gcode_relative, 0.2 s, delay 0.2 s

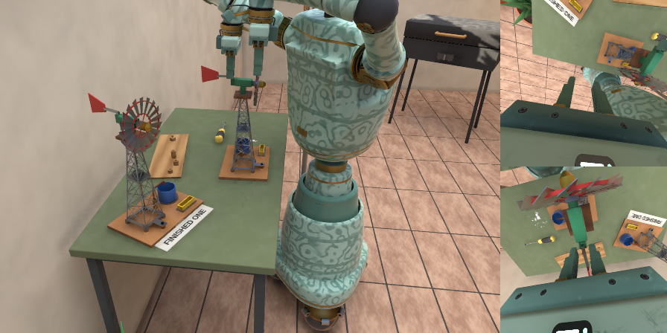R 391 -85 355, 5 -3 -100, 55 83 0, 21. L 403 112 424, 3 -2 -100, -56 -83 0, 32. Base. Camera 917 1000 729, -42 -75 -51, -88 48 0

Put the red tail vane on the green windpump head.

T1 G91 G1 X-1.4 Y0.1 Z14.3
